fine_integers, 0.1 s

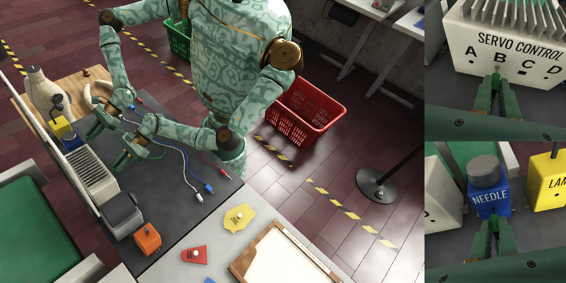R 600 -194 53, 83 -2 -55, -1 -100 2, 13. L 602 2 54, 84 1 -55, 0 -100 -1, 12. Base. Camera 776 573 922, -48 -39 -79, -72 69 9
60005,-19417,5313,27500,-20,14712,1266,60201,171,5371,-27524,97,-14934,1218,0,0,0

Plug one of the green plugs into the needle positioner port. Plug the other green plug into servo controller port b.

61250,-19468,5360,27463,-19,14784,0,61427,260,5321,-27493,86,-14988,15,0,0,0
